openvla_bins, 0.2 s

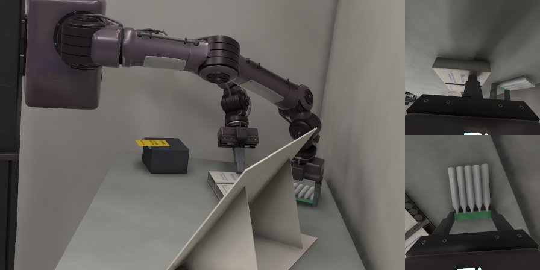R 258 169 1818, -2 90 43, 92 19 -34, 84. L 107 97 1912, 5 92 -39, 97 4 22, 0. Base. Camera 617, 10 -96 -26

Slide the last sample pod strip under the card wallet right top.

128 128 128 128 128 128 162 128 128 128 128 128 128 0 128 128 128
